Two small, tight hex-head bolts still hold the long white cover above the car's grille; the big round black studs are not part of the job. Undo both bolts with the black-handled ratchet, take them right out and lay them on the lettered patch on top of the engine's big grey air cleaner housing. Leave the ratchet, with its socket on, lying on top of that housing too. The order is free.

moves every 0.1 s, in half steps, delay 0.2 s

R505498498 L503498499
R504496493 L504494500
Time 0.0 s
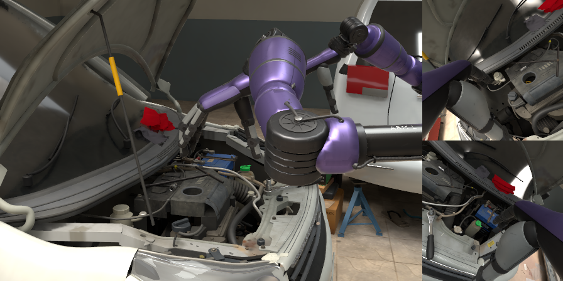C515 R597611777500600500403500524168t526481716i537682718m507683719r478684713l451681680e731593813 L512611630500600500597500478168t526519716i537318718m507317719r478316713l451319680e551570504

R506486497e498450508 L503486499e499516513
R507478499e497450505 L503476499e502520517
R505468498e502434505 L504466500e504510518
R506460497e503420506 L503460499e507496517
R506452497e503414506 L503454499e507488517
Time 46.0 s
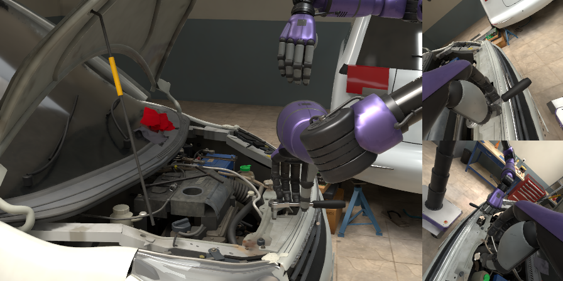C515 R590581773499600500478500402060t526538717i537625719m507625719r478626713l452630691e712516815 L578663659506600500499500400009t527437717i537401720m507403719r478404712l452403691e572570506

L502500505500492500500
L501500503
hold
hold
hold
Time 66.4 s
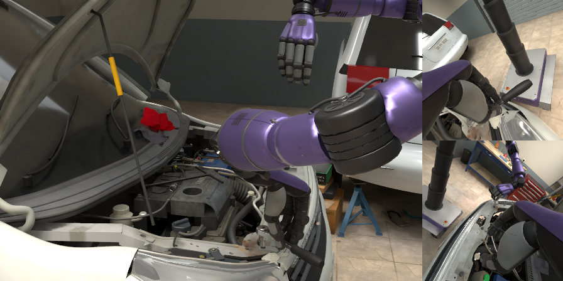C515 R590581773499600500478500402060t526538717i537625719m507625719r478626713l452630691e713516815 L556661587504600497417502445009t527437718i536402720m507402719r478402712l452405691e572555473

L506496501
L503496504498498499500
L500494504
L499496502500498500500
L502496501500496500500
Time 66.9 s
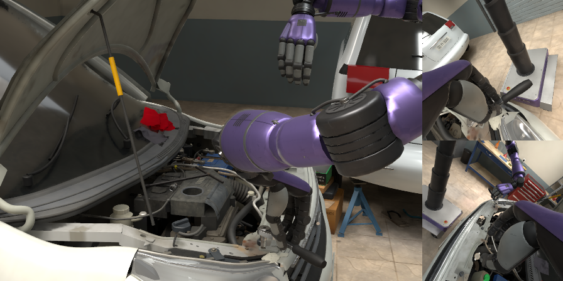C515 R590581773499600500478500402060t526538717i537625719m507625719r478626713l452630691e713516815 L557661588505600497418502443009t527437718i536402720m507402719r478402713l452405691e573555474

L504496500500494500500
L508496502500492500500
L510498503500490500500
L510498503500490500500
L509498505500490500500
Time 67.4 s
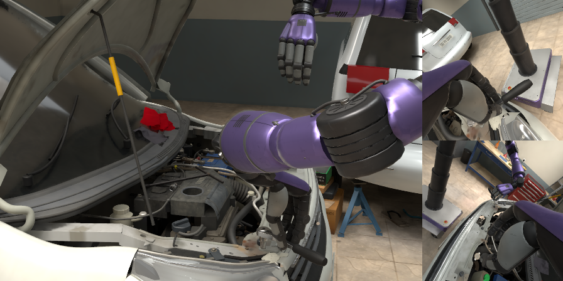C515 R590581773499600500478500402060t526538717i537625719m507625719r478626713l452630691e713516815 L557662588506600497421503439009t527437718i536402720m507402719r478402713l452405691e574556472

L510498508500490500500
L509498509500490500500
L510498508501490498500
L511498508501490498500t504466488i499521491m500504498r500503499e499506511
L515498510501490498500e499506511
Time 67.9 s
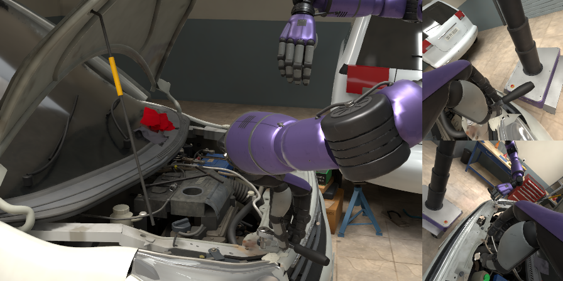C515 R590581773499600500478500402060t526538717i537625719m507625719r478626713l452630691e712516815 L558662589505600496427501432009t526439718i536405720m507402719r478401713l452405691e575556469

L516498513501488498500e500512512
L515498515501488498500e500514512
L515498515504490497500t506463488i500517493m500503499e499514515
L513498514504494497500t505461487i500514495m500506497r500505498
hold
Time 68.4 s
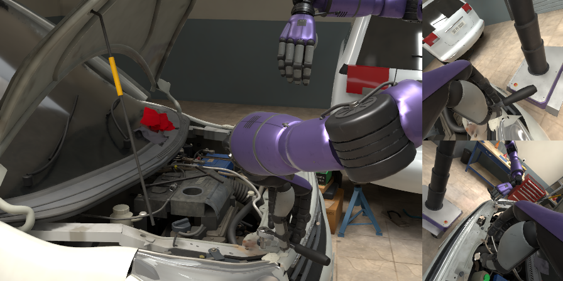C515 R590581773500600500478500402060t526538717i537625719m507625719r478626713l452630691e713516815 L559662590505600497434501425010t524443719i536408718m507403719r478400713l452405691e576555466

Lt505460486
hold
L510498510501500498500
L504500505501514498500
L496500495503528499500
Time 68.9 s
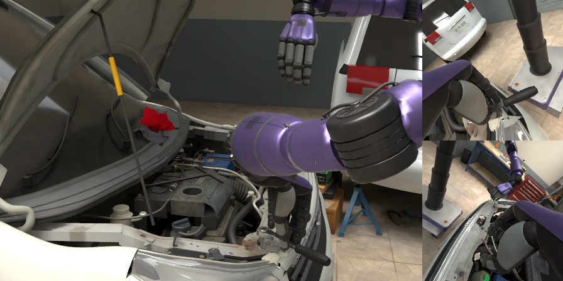C515 R590581773499600500478500402060t526538717i537625719m507625719r478626713l452630691e713516815 L559662590505600497434501425010t524443719i537409718m507404718r478400713l452405691e576555466

L491500491501530498500i499515493
L490498490499526497500i498517493
L492496493498514499500t502465488i498520492m501507497
L498496499
hold
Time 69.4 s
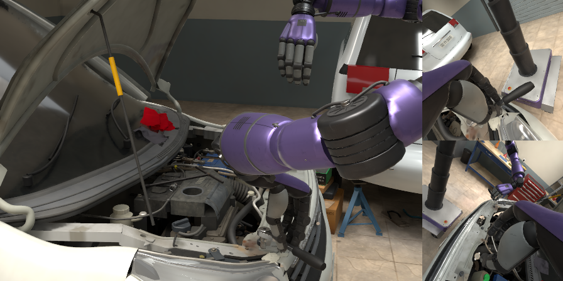C515 R590581773499600500478500402060t526538717i537625719m507625719r478626713l452630691e713516815 L557662587506600497419504442009t527439718i537404720m507403718r478402712l452405691e573556473

L502496501499500502500
L500500500501500503500t501473491i499516494m500505497r500502500
L502502496504500505500t500491498i500505498m500502499r500501500
L501504494509498509500t500501500i500499500m500499500r500499500l500499500
L502504492509498512500t500502500i500498500m500498500r500498500l500497500e509502484
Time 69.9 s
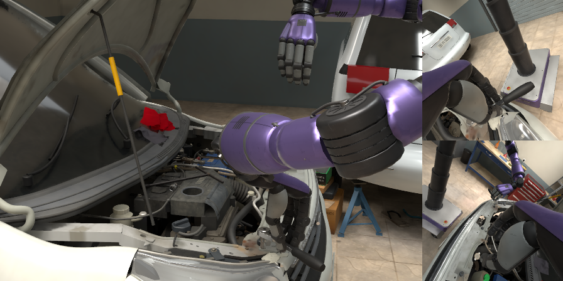C515 R590581773499600500478500402060t526538717i537625719m507625719r478626713l452630691e712516815 L557663587504600498419502442010t527440719i537404720m507403718r478402713l452405691e574556472

L502504492510498510500t500503499i499497500m500497500r500496500l500496500
L502504492510498508500t500503499i500496500m500496500r500496499l500495500
L505504491506500506500t499509499i500486499m500488500r501494499l501488500
L509504487502500501500t499514499i500478500m500483500r501486500l500483500
L517504482499500497500t500511500i500483500m500484501r500485501l500486500
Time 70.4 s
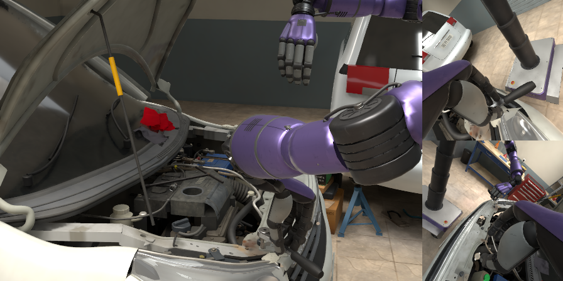C515 R590581773500600500478500402060t526538717i537625719m507625719r478626713l452630691e712516815 L556665586495600506420500441023t527446718i537397720m507396718r478396712l452397691e578556463

L522508473496500495500r500488501l500487500
L524510468493500496500l500490500
L528510465493500496500r500498500
L531508464496500495500t500499500
L528508465496500495500
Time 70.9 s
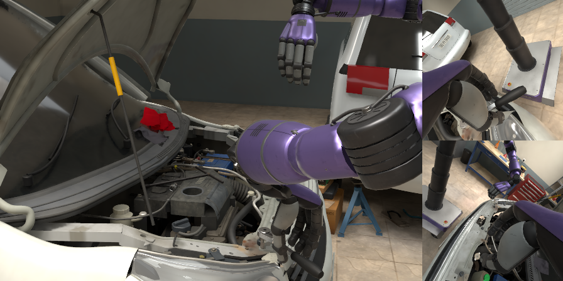C515 R590581773499600500478500402060t526538717i537625719m507625719r478626713l452630691e713515815 L562667579498600502420500440051t526457718i537380720m507381719r478380713l452376691e580556459

L524508468493500496500e496502507
L522508473493500496500e492498511
L517506477496500495500e494504511
L516504479497500496500
L514502483497500496500
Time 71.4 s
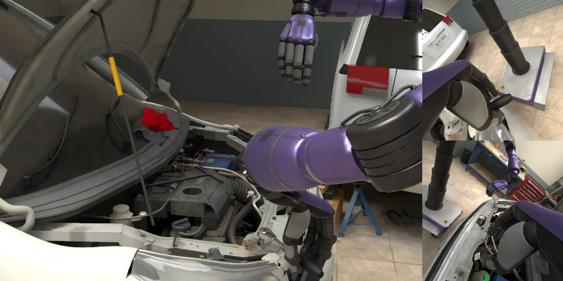C515 R590581773499600500478500402060t526538717i537625719m507625719r478626713l452630691e712516815 L568669570501600498420500440050t527456718i537380720m507381719r478379713l452375691e582554454

L508500490
L504500497
hold
hold
L497494496496504498500t500495500i500505500m500504500r500505500l500504500
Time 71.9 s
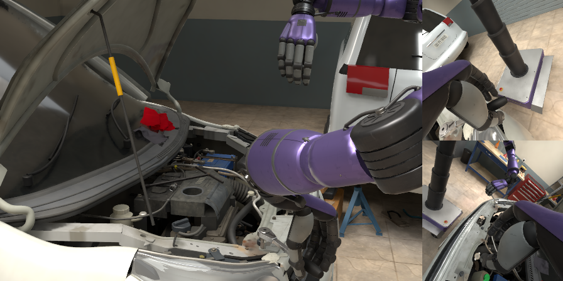C515 R590581773499600500478500402060t526538717i537625719m507625719r478626713l452630691e713516815 L570670568503600497420501440050t527456718i537380720m507381719r478379713l452375691e583555453

L491490495496506498500t500494500i500506500m500505500l500505500
L492492498496504498500i500506500m500505500r500505500
Lt500495500i500506500m500505500r500505500l500505500
Lt500496500i500506500m500505500r500505500l500505500
Lt500496500i500506500m500505500r500505500l500505500
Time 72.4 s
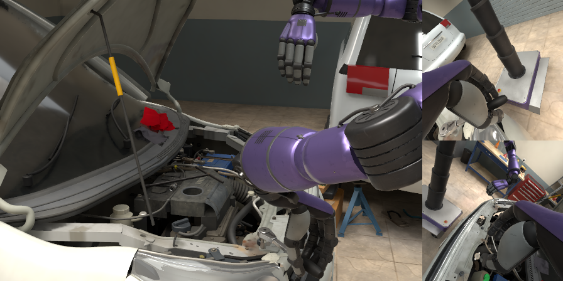C515 R590581773499600500478500402060t526538717i537625719m507625719r478626713l452630691e713516815 L568669567505600495418501443037t527450718i537387720m507387719r478386713l452381691e582554456

Lt499496500i500506500m500505500r500505500l500506500
Lt499495500i500506500m500505500r500505500l500506500
Lt499500500i500503500m499505500r500505500l500506500
L503500499i500501500m499505500r500505500l500506500
L508500502502496501500i500500499m500505500r500505500l500506500
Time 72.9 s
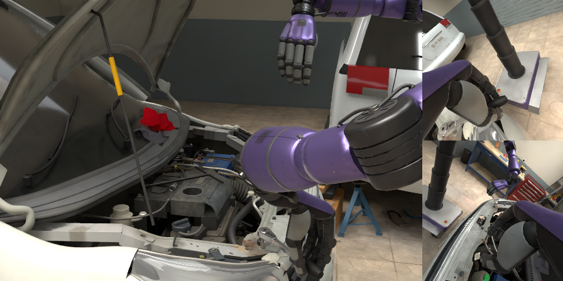C515 R590581773499600500478500402060t526538717i537625719m507625719r478626713l452630691e713516815 L569669567504600494418500443025t526446718i537394720m507395719r478394713l452390691e581554456

L514500508501492503500t501491498i499506498m500501499r500506500l500506500
L518496512498488499500t502478494i499512497m501502498
L522490519496484498500t503467490i499517495m500505497r500504498
L523486524496480495500t504465489i499518494m500507497r500506498
L528484529496478495500m500507497
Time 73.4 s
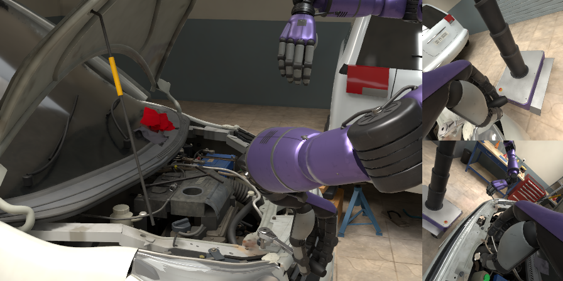C515 R590581773499600500478500402060t526538717i537625719m507625719r478626713l452630691e713516815 L572669570505600493424499435021t526445718i537398719m507397719r478399714l452398691e583555454

L530488532499478497500r501505498
L533492536503478499500i499514495m501505498r501506498
L535492540505476498500i499514495m501505498e504508502
L534492542505476498500r500505498e503510504
L532492542504476500500
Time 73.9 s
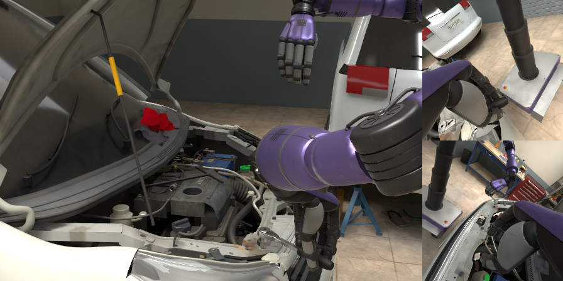C515 R590581773500600500478500402060t526538717i537625719m507625719r478626713l452630691e712516815 L578667576508599491439498421020t525447718i536401719m507400718r478400713l452398691e584555453

L531494544504476500500
L528494545504474500500
L527496547504472500500t504464488
L524494552504470500500
L521494557504466500500
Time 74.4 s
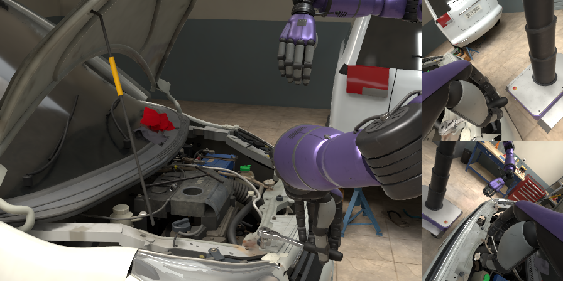C515 R590581773500600500478500402060t526538717i537625719m507625719r478626713l452630691e712516815 L584667586510599493459498409020t525446718i536401719m508400718r478401713l452398691e586557451

L518496558504464502500i499516494m500506497
L514496558504464502500e498522520
L509496558504464502500e501526523
L505496557504464502500t503468489i500518493r501505498e506536526
L502496558505464503500e510544528
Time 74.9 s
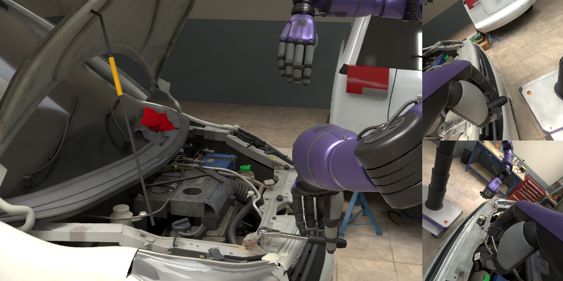C515 R590581773500600500478500402060t526538717i537625719m507625719r478626713l452630691e712516815 L588667602513599497492498400019t526444717i536399719m507399718r477400713l452398691e586562455

L498496558504464505500
L494496556503464504500
L492496557503464504500
L487496557503466504500
L486498551503468504500
